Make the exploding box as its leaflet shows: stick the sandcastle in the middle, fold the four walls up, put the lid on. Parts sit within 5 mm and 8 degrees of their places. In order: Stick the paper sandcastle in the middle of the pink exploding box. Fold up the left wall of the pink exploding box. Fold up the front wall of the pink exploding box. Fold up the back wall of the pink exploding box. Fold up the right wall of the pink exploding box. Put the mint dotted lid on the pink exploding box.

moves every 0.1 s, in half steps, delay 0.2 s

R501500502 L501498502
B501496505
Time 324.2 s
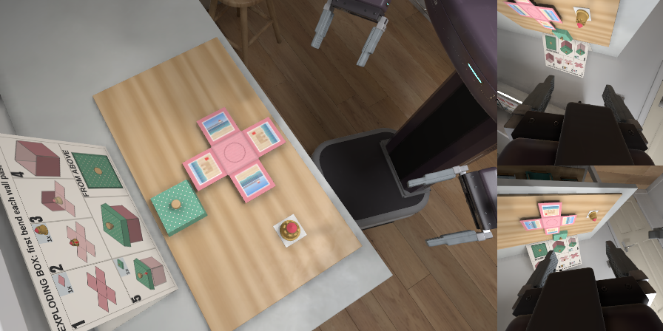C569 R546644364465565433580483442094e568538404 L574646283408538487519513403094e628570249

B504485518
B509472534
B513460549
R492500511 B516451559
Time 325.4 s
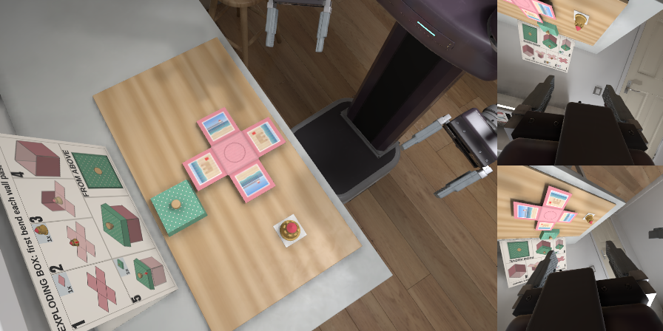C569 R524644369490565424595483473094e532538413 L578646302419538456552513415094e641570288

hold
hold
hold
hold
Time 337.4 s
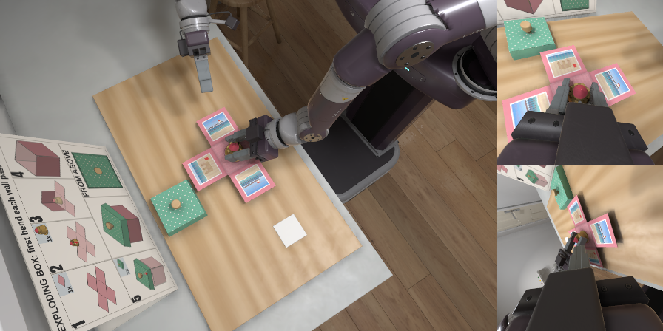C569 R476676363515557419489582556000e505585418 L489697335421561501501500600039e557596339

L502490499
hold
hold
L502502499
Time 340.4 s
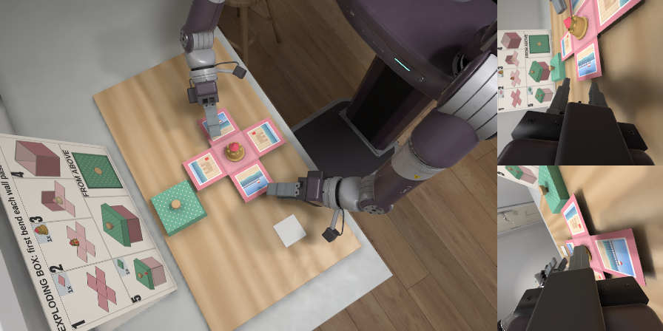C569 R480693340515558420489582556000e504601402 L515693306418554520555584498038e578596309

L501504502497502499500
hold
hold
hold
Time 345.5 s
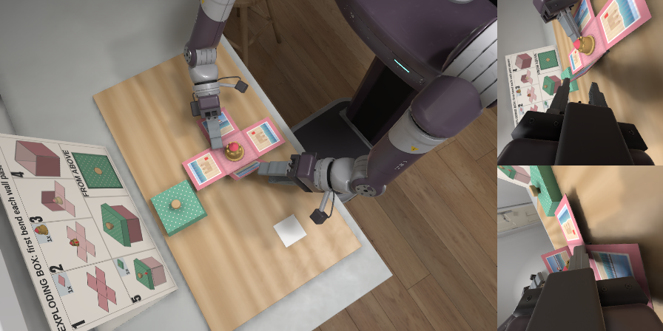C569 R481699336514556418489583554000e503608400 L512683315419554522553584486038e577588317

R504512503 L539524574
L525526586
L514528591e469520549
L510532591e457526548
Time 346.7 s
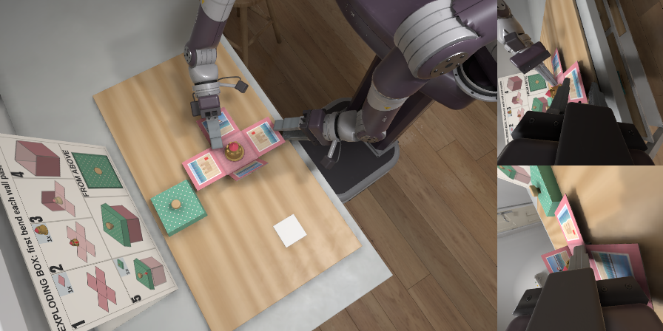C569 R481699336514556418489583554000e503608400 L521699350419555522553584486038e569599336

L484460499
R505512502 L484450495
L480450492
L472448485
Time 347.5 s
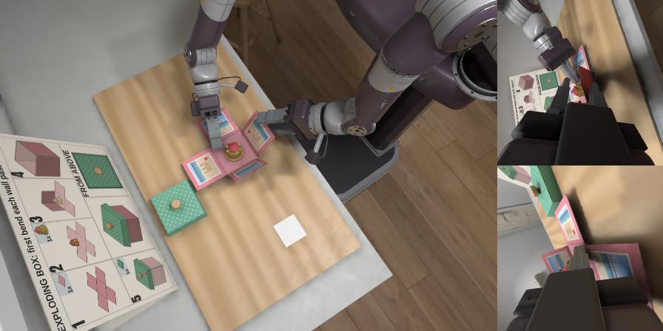C569 R480699336514556418489583554000e503608400 L509683346419555522553584486038e570585337

L442494464
L454504471
L470506479
L484504490
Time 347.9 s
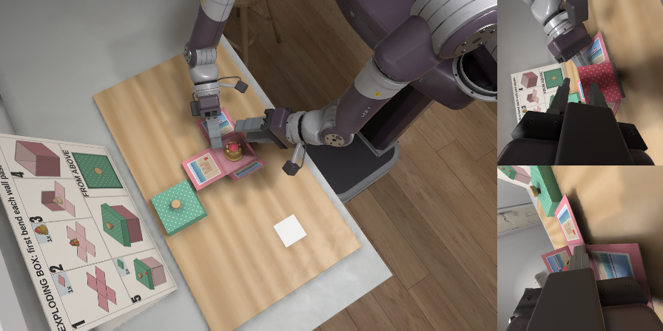C569 R480699336514556418489583555000e503608400 L496680339419555523553584486038e568584334

L497500499
L515496508
L529492517
L544492525
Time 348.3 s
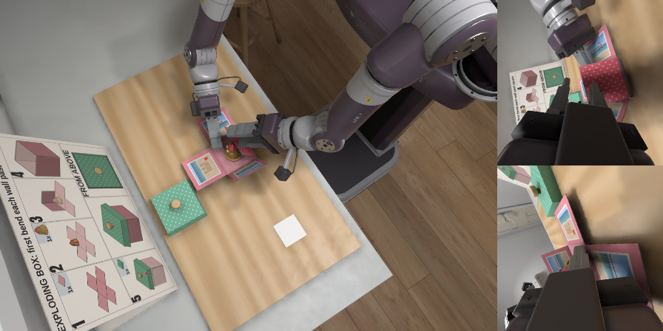C569 R480699336514556418489583554000e503608400 L494680337419555523553584486038e566586332

L554500533
L554512533
L551520531
L538520523
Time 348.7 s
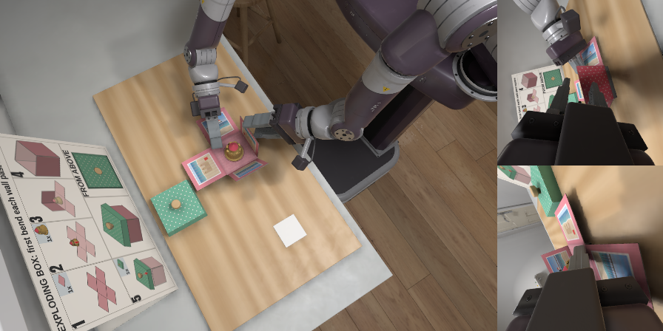C569 R480699336514556418489583554000e503608400 L504680343419555522553584486038e569582335

L522516513
L510510506500500500500
hold
hold
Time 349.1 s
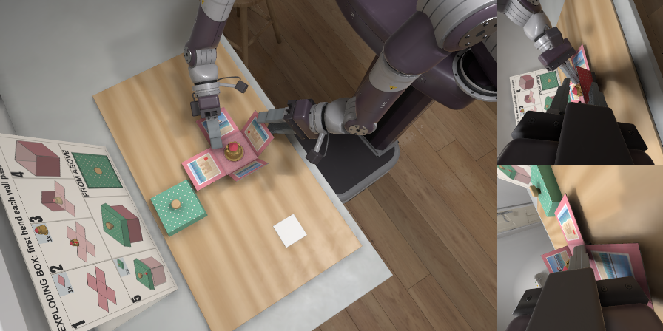C569 R480699336514556418489583554000e503608400 L511684347419555522553584486038e571585337

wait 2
R505492502 L520494495
R503472501503502501514 L538490486499500498485
R483462493496506500500 L538488463496500487500
R462464487488508499530 L526488440494500474485
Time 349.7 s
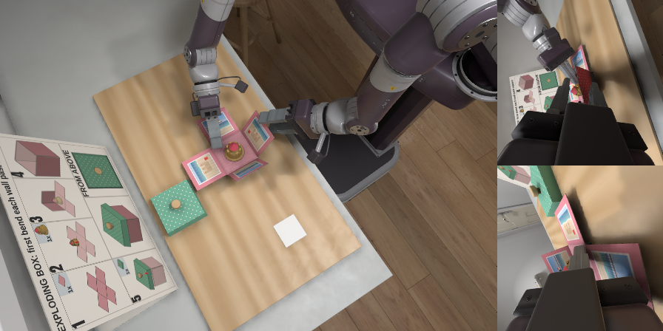C569 R481699336514556419489583555000e504607400 L512684347419555522553584486038e571584337

R446474482483512497500 L496498433491502460500
R437480480479514499518 L468514440489502450493
R435482481479514499500 L450528462487498455500
R437486480479516499509 L447538488489498465500
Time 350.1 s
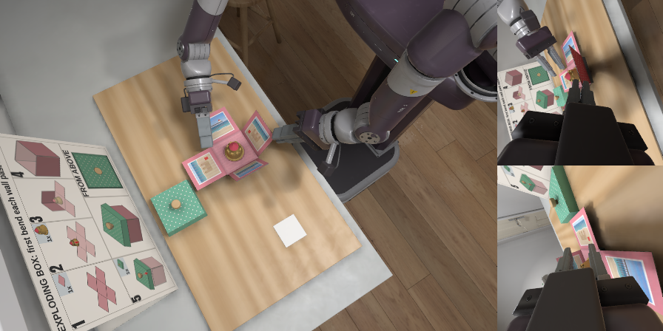C569 R473692334510550414493587549032e502606401 L517682336431569520567572482007e574576331

R445498483484512499500 L460544504494500479500
R455510482490508498503 L472544507494500487500
R471518486 L482538504496498493500
R484518490498502501500 L488530504498498496500
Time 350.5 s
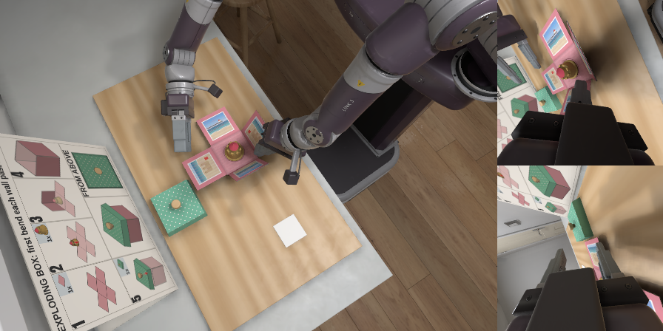C569 R459690329502537407498593537059e499615401 L506691332452586515583550477000e562578332

R493512495 L495516503
R499504498
hold
hold
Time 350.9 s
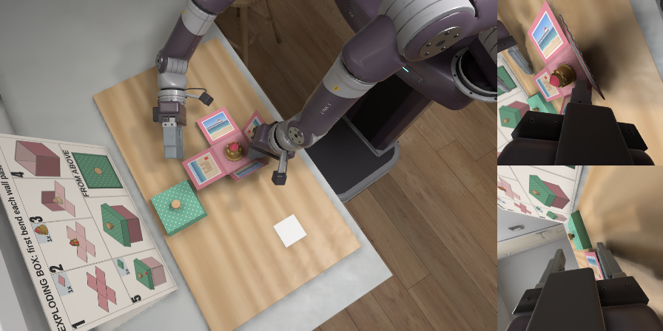C569 R454694327501535407500593535062e498623401 L503697332455588513585547477000e557583333

hold
hold
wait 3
L498504501
L495514503499502498500
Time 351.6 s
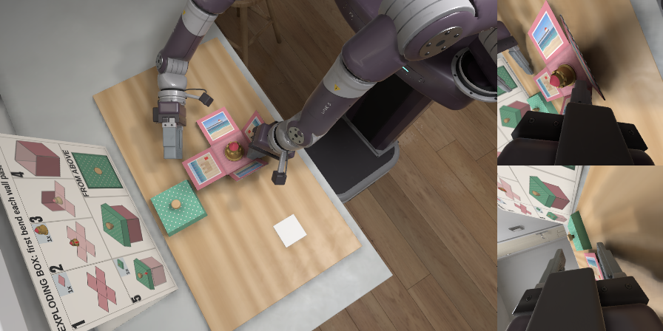C569 R454694327500535406500594535062e498623401 L503697333455588513585547477000e557583333

L494520505
L497522504
L503520501
L504518500
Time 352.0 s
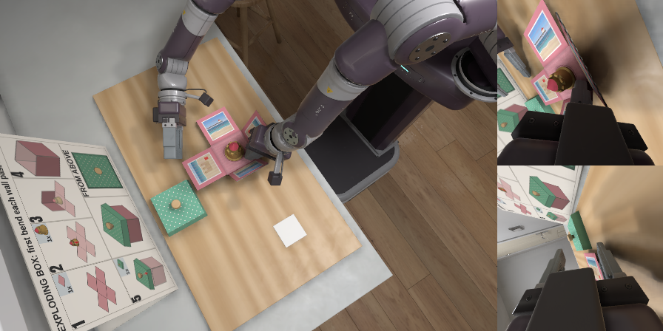C569 R454694327500535407500593535062e498623401 L501701333456589513586546476000e555586333

hold
hold
hold
hold
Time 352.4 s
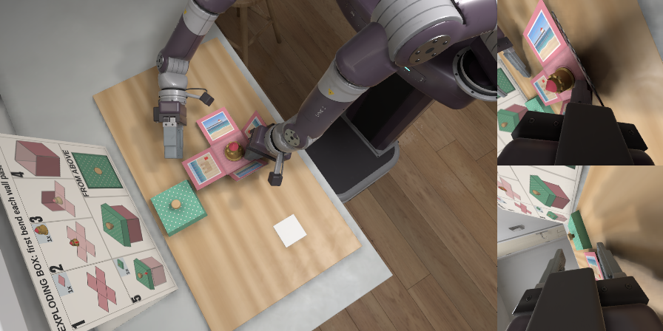C569 R455694327500535406499594535062e498623401 L501701333455588513585547476000e555587333

R504504498498502501500
R507508496496502502500
R518506496496500502500
R526500494 L504516500
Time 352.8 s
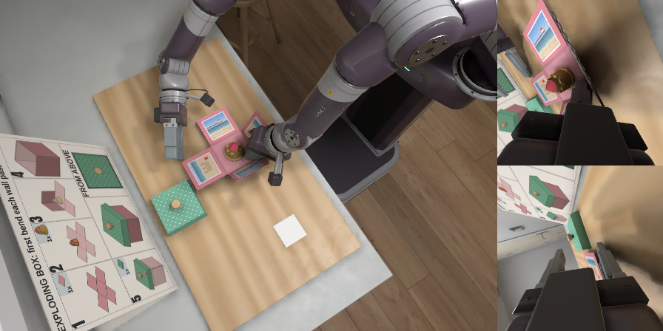C569 R455695327499535406500594535062e498624401 L501701333455588513585547476000e555587333

R532498493 L504514500
R531494491
R525482492
R518466496 L504512500
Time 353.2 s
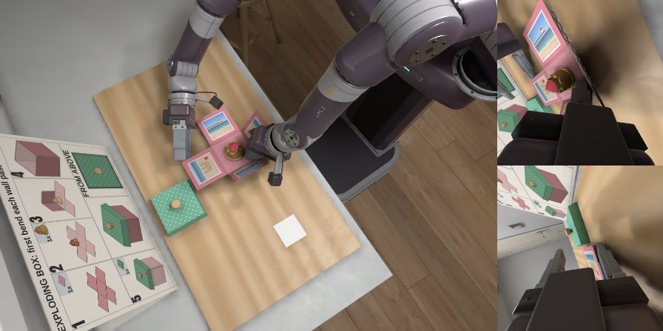C569 R461695326499533406499594533062e500623399 L501701333455588513585547476000e555587333

R517450503
R522440509 L504514500
R533442517e521438514
R545450523
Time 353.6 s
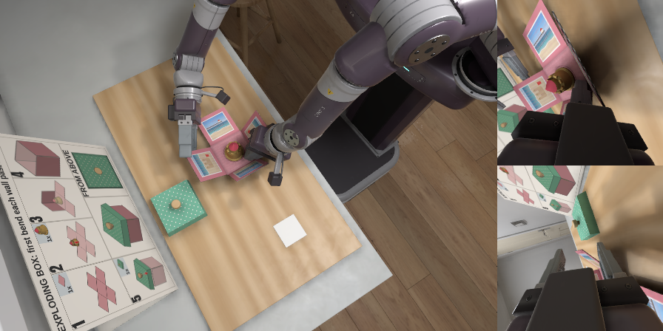C569 R465687326499534406499594534063e501614399 L501701333455588513585547476000e555587333

R554464527
R557480530
R548492525
R537500520
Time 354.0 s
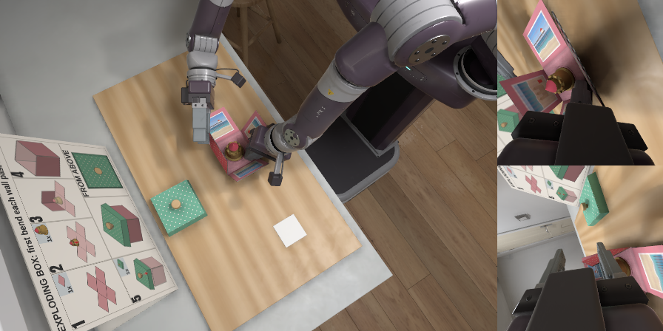C569 R475678331498534406499594534062e507600401 L501701333455588513585547476000e555587333

R521502510
R504500500
R486498489
R468498480
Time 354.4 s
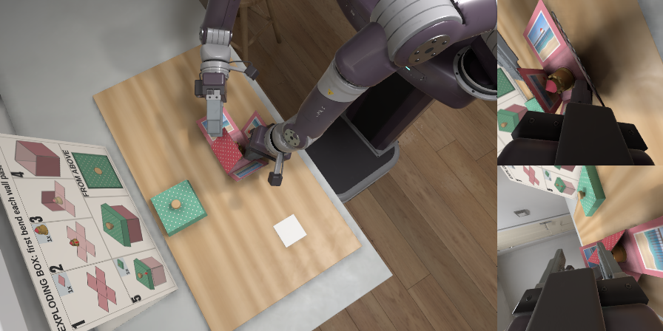C569 R481677335499533406499594533062e509597403 L501701333455588513585547476000e555587333

R450508471
R441518467
R446526480
R462530503500502500497
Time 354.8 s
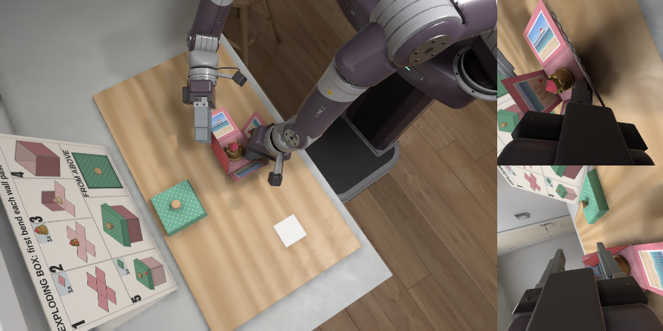C569 R473679330500533406499594533062e506600402 L501701333455588513585547476000e555587333

R480520541504500500500
R494510574507500501491
R504518594514498502500
R508532597521496501493
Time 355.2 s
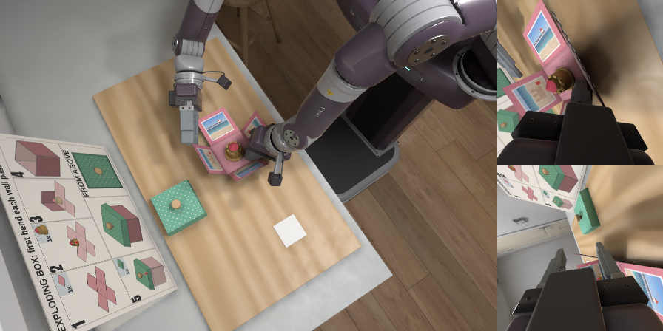C569 R466684334500535406499594535050e502607403 L501701333455588513585547476000e555587333

R510540591522496500500
R510544580520496499500
R511538555
R512530528504500500500
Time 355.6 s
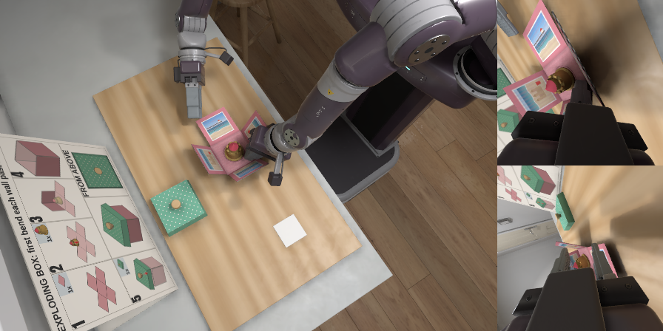C569 R467691355502548412497588547043e500604413 L501701333455588513585547476000e555587333

R508518512
hold
hold
hold
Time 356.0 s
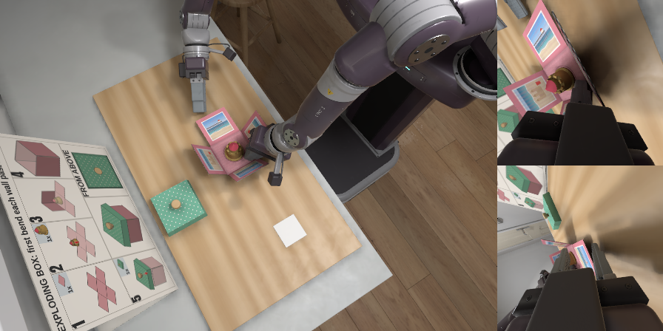C569 R469697361502550414497586550043e499607417 L501701333455588513585547476000e555587333

hold
hold
R499498498
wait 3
R502506495502498499500
R505512491502496499500
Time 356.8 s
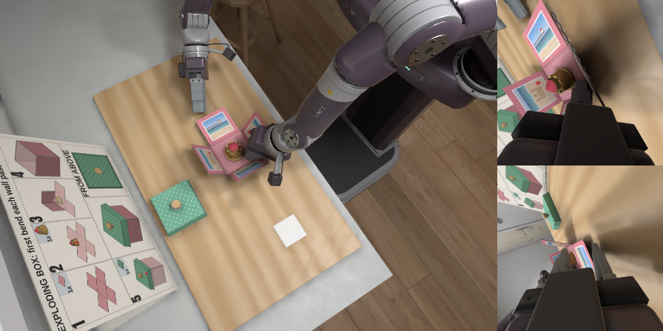C569 R468696361502551414497586550043e499606417 L501701333455588513585547476000e555587333

R511510486
R517502480
R519490479
R517480480
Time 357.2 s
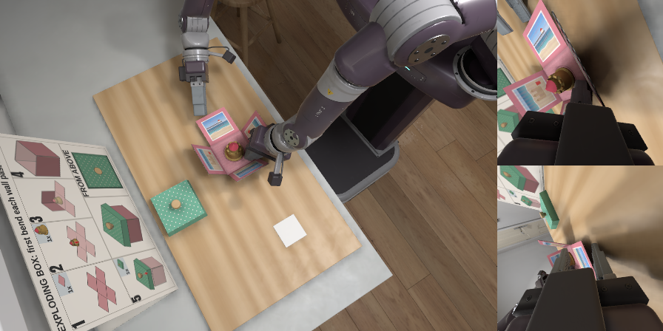C569 R469698359504551414497586551043e498608416 L501701333455588513585547476000e555587333

R513468485
R509458487
R510452484e521460494
R513450478
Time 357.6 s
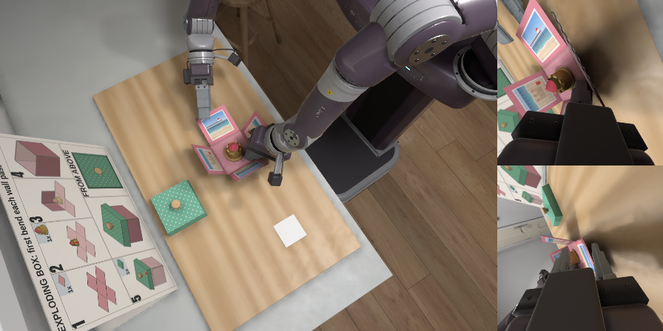C569 R473694355503551414497586551043e501603413 L501701333455588513585547476000e555587333

R520452468
R523456457
R529466450
R531476446
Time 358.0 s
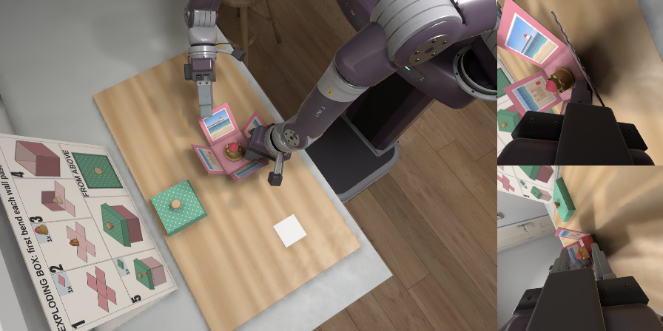C569 R476684350503551414497586551043e505594411 L501701333455588513585547476000e555587333

R534490443
R532500444
R527506455500500500500
R521510470
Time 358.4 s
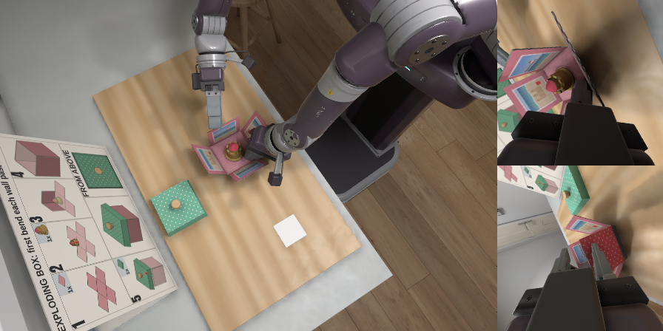C569 R482678339504551414497586551043e510589404 L501701333455588513585547476000e555587333

R511506486
hold
R493494512
R484488526
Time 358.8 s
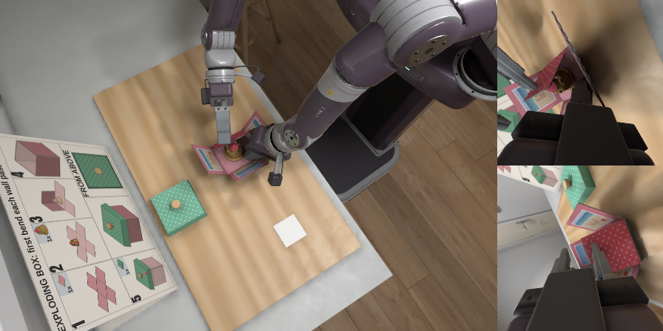C569 R487680332504551414497586551043e513590399 L501701333455588513585547476000e555587333

R475490544
R469496554
R468508556
R469518551
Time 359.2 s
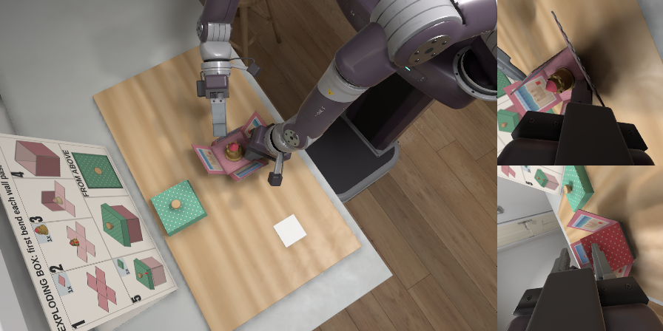C569 R483678337503551414497586551043e511589403 L501701333455588513585547476000e555587333

R478518537
R489516523
R495508509
hold
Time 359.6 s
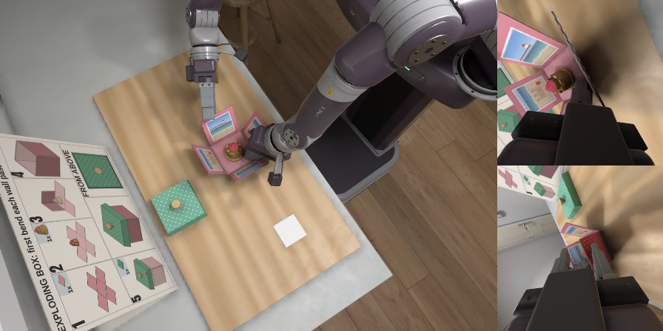C569 R477681348504551414497586551043e506592409 L501701333455588513585547476000e555587333

hold
R501496515 L507492501502498499500
R500494531501500502500 L510468502
R510492542502494513500 L511442504505494502500
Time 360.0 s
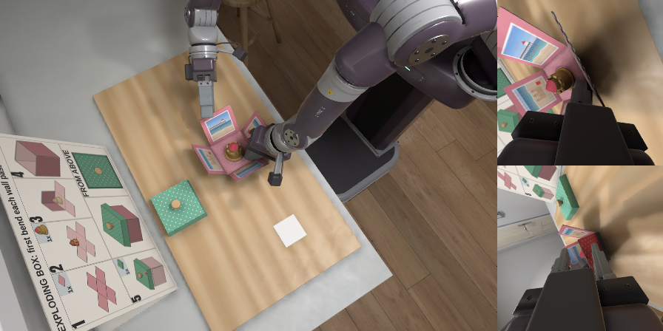C569 R476683349504551414497586551043e505593410 L501701333455588513585547476000e555587333

R520496546503488523504 L519428506510488502500
R527502540503484537500e522494522 L521422503514482502500e515464499
R532510533504482545504 L513424496521476503514
R536512527505480551500 L495440476531466505509
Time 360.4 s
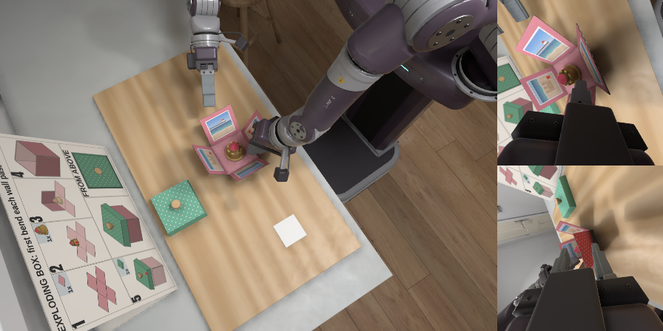C569 R477682358502553415487585552048e506590415 L503690334454587514586548483000e559577333

R538514523506478553505 L475462459539454507509
R537514520506478553500 L463482447544450507500
R538514517506478553509 L458490443545450509507
R538514513506476553500 L457494441545448509500
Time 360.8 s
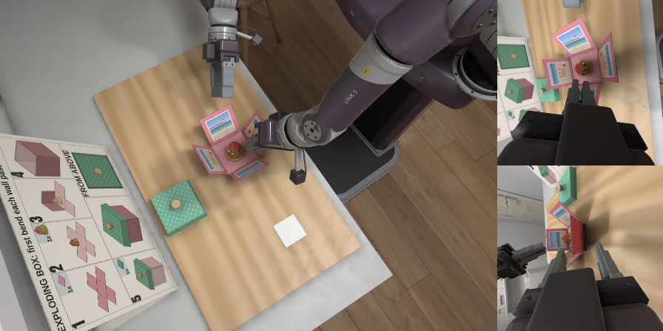C569 R485684365494555417450571550057e513589419 L502678329446582520584551517015e563569329

R537512506504476554514e522510500 L457494441543448510507
R532512497504478554500e507510492 L453498441543448510500e496520482
R530512492505480551511e500512487 L449504443543448510511e486546471
R529512490505480547500e498514483 L442516446543450510500e477556476
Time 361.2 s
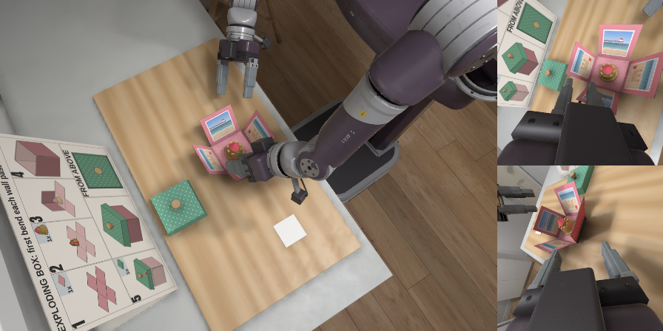C569 R492688367486554417418541541079e519590420 L492677317434571523566542562029e561575319

R524510490504482540504e495514485 L437524453540450509509e472564485
R519508493503488530500e494512487 L438528460538452508500e473566491
R512504496501492520500e496510493 L443528466533458508503e473562495
R508500498 L457520477525468505500
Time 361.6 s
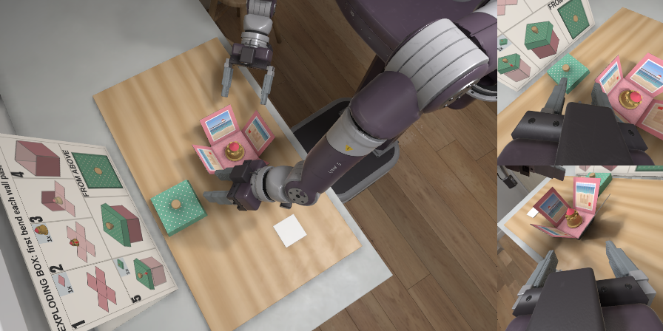C569 R498690365479551417404508528094e519592417 L479680305423561516534519592049e556587314

L475512486515480504500
R503498501500500500500 L489504492506490504500
hold
hold
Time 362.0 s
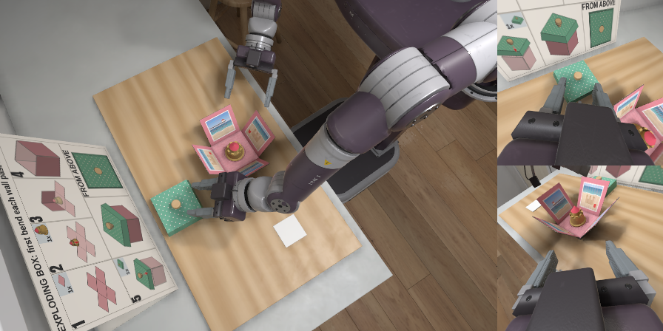C569 R499691364478550416403499525094e519594416 L469686300418556509511500599052e552597314

hold
hold
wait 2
R503498501
hold
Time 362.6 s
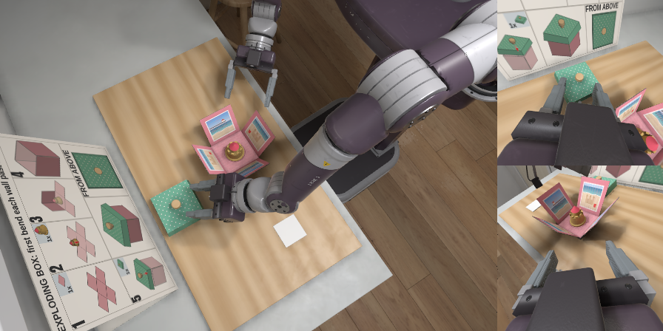C569 R499691365478550416403499525094e519594416 L468686299417555508509500600052e552597314

hold
L484514504
L466530503499498498500
R501500502 L453538505
L449538505
L458530505
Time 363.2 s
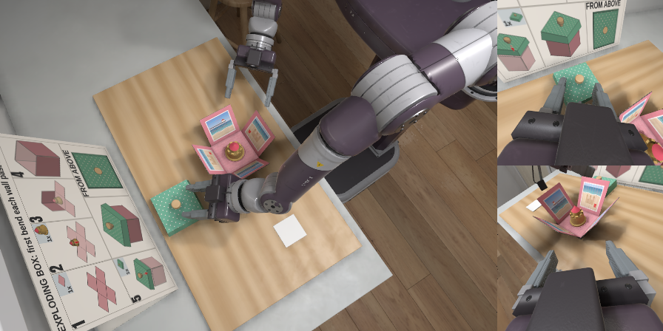C569 R499691365478550416403499525094e519594416 L465689300417556508509500600052e550602315

L471518505
L487506502
hold
hold
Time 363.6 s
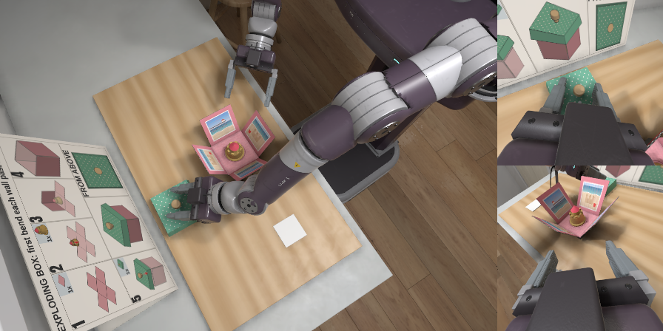C569 R499691365478550416403499525094e519594416 L455696301418556507509500600052e547614317

L501498502500500500460
L501498502500500500460
L503498501500500500460
L503498501500500500479
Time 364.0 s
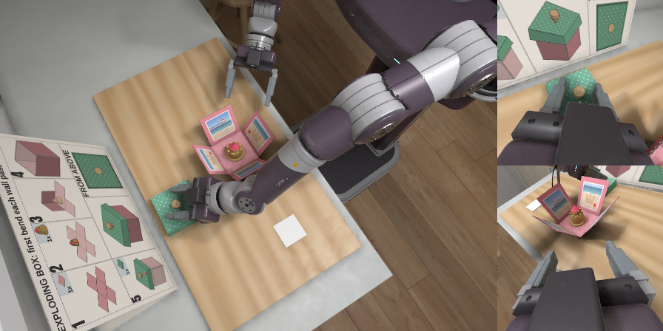C569 R499691365478550416403499525094e519594416 L454696301418556507509500600047e547615317

L503496501
L505480502502500499500
L508458503504500500500
L517434507508500498500
